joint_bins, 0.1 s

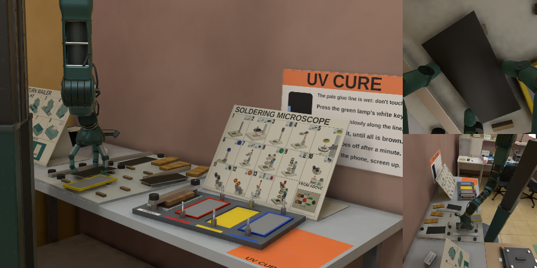R joints -93 -5 86 -13 -44 -159, 80 329 28, 0 -1 -100, -20 -98 1, 90, tips 0 -52 153, 48 28 152, -46 26 152. Torso joints 840. Base. Camera 237 -1385 467, 13 98 -18, 99 -13 2

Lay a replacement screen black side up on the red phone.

127 127 137 122 118 138 130 128 128 128 128 128 128 128 128 128 128 128 128 128
